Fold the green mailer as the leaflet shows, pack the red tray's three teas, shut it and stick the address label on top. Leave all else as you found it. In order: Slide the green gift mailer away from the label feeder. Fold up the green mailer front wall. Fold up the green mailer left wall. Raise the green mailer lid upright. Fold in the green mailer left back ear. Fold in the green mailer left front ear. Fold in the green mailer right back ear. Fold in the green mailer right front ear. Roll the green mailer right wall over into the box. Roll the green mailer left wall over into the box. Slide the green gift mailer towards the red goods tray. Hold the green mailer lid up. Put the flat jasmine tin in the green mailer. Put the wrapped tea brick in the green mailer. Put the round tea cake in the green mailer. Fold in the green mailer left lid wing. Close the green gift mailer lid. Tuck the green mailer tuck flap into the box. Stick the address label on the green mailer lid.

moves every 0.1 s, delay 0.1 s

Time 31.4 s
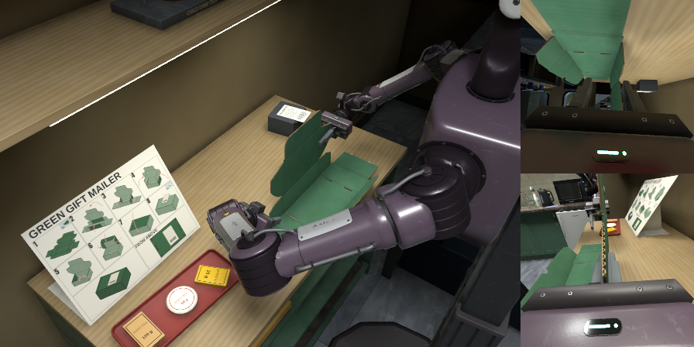C543 R544728535440513421421500561002e631658541 L501741473550559564421500561050e499656370

L463504539
L468503534
L483501518
L495499503
hold
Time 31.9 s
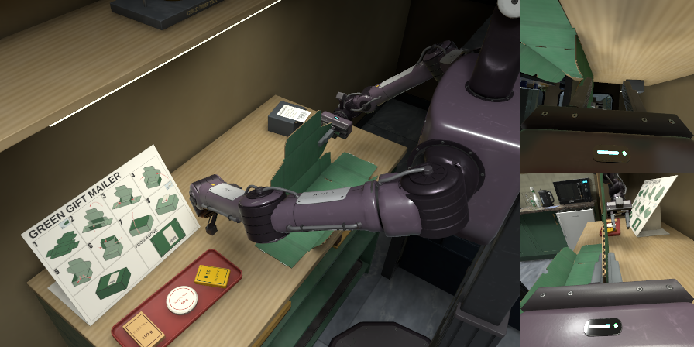C543 R544728535440513421421501561002e631657541 L488742487550559564421500561050e502657392

hold
hold
hold
R499500499 L502500499
R499499499
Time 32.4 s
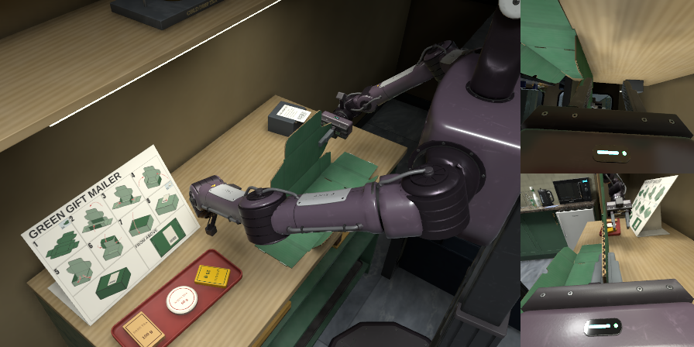C543 R543728535440513421421501561002e631658541 L488742487549559564421500561050e502657392

L502499497
L501499497
hold
L502500499500500500510
R501500499 L508515503
